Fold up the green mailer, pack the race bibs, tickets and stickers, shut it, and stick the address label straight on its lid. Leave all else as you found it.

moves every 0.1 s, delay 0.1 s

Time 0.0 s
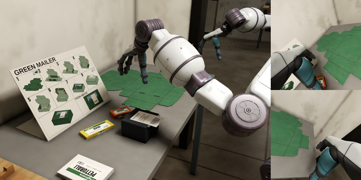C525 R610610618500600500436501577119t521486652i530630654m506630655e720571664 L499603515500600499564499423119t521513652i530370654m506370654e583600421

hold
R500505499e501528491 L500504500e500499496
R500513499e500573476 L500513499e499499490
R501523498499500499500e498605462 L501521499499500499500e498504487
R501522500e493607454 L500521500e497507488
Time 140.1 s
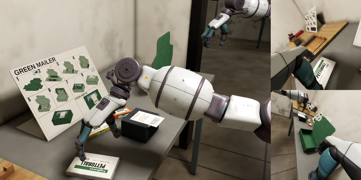C525 R615592615500600502408500461080t521508653i529609655m506608654e739561672 L471627420500600501561499579119t521516651i529368653m506367654e596591407

L488502492499465500500
L491503494499471499500
L494501496498480499500
L497501498498490500500
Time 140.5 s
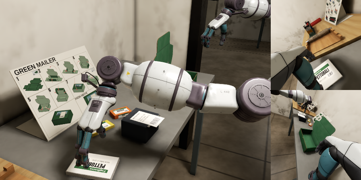C525 R615593615500600502408500461080t521508653i529609655m506608654e739561672 L466628417500600501525499597119t521516651i529368653m506367654e587585424

L499500499
hold
hold
L500510501500499500500
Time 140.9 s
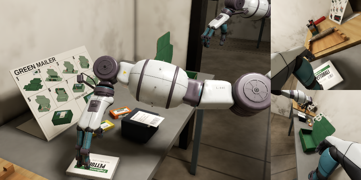C525 R615592615500600502408500461080t521508653i529609655m506608654e740561672 L466628416500600500522500598119t521516651i530368653m506367654e586584425

L500519502
L500528503
L500530502500499500500
L500529501
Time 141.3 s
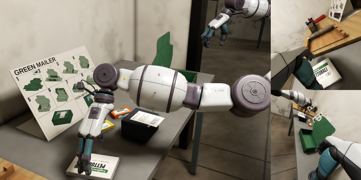C525 R615593615500600502408500461080t521508653i529609655m506608654e740561672 L466638417500600500521500598119t521516651i530368653m506367654e586587428

L500524500
L500516500
L501510500
hold
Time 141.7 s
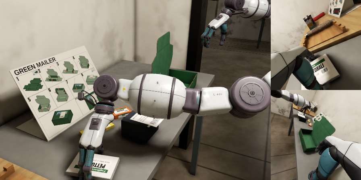C525 R615593615500600502408500461080t521508653i529609655m506608654e740561672 L466645417500600500520500598119t521516651i530368653m506367653e587589429

L500502500
hold
hold
L500500500t500495502i500505502m500504501
L500499500t500492502i500509502m500507501
